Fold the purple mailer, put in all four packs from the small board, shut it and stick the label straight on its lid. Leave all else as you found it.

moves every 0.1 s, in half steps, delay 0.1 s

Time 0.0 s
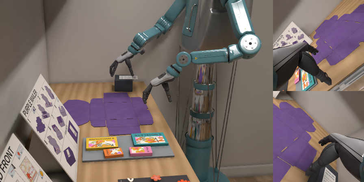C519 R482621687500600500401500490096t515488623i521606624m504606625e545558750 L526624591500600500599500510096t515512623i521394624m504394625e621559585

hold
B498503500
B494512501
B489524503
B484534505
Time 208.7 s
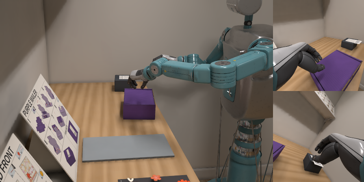C519 R530614693427568501434429526018t515530625i521563626m504563625e618624744 L505614613506581558595514471018t515470625i521437625m504436625e580575530

hold
hold
hold
hold
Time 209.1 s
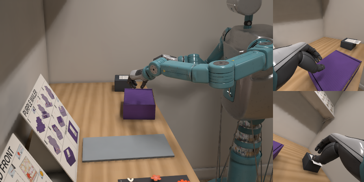C519 R530614694427568501435429526018t515530625i521563626m504563625e619624745 L504614613506581558595514471018t515470625i521437625m504436625e579575531

hold
R493520530508506506500t500498500i500502500m500503500
R487538563518510511500t500494500i500506500m500506500
R485546577521512513500
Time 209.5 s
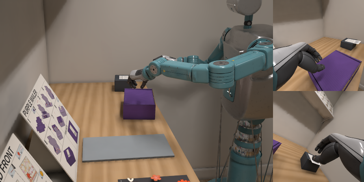C519 R529617698425566506437426525020t515529625i521564625m504565625e621623746 L504614613506581558595514471018t515470625i521437625m504436625e579575531

R483546577520512511500e529480527
R477550571520512511500e517486517
R469552563518510511500
R452554544510508508500
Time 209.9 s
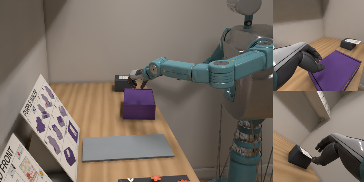C519 R524627715421557522446418518029t515524624i521569626m504569625e628619752 L504614613506581558595514471018t515470625i521437625m504436625e579575531

R441550525504504502500
R458530510
hold
hold
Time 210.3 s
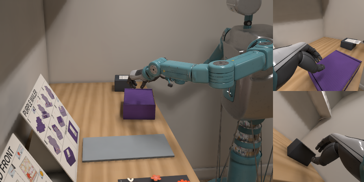C519 R515635720420555526448416517030t515524624i521569626m504569625e624622748 L504614613506581558595514471018t515470625i521437625m504436625e579575531

hold
R482500501
R464502504
R458502504
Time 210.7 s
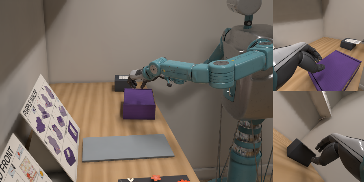C519 R512635720420554526448416517030t515524624i521569626m504569625e623623747 L504614613506581558595514471018t515470625i521437625m504436625e579575531

R460502504e470500489
R460502504e470498489
R462502504e471500487
R478500503
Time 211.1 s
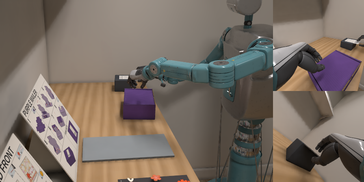C519 R504635721420555526448416517030t515524624i521569626m504569625e617623744 L504614613506581558595514471018t515470625i521437625m504436625e579575531

hold
R500500500
R500500500
Rt500504500i500497500m500497500
Rt500506500i500494500m500495500
